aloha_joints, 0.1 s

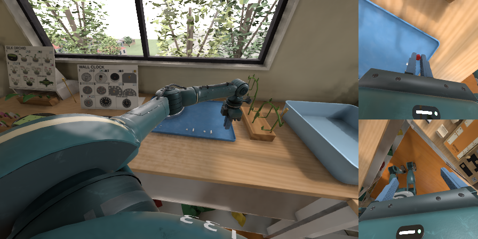R joints 153 58 -115 99 -53 114 -138, 350 -313 404, 0 0 -100, 0 -100 0, 110. L joints 79 27 -77 56 78 -91 -13, 607 229 67, 1 0 -100, -65 -76 0, 12. Torso joints 327. Base. Head 45 38. Camera 91 61 488, 56 56 -62, 71 -71 0
[1.385, 0.468, -1.349, 0.973, 1.354, -1.584, -0.222, 0.11, 2.664, 1.011, -1.999, 1.736, -0.928, 1.992, -2.400, 1.00, 0.327, 0.000, 0.000, 0.000, 0.786, 0.664]

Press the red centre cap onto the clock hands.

[1.384, 0.652, -1.309, 1.216, 1.380, -1.652, -0.086, 0.00, 2.664, 1.010, -1.999, 1.736, -0.927, 1.992, -2.399, 1.00, 0.327, 0.000, 0.000, 0.000, 0.785, 0.664]
